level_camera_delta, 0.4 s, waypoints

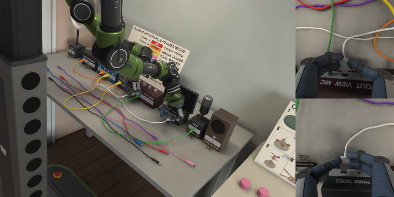R 231 712 1049, -2 100 -1, -83 -1 55, 11, tips 0 -15 128, 12 12 130, -12 15 130. L 35 713 1225, 3 99 -17, -63 15 76, 10, tips 0 14 127, 12 -11 129, -12 -15 131. Base. Camera 742, 9 50 86, 98 -18 0

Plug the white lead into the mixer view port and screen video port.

R509499509499499502490t500510495i500495498m500488492 L508500509498500499490t500490494i500508496m500512494 B500501500
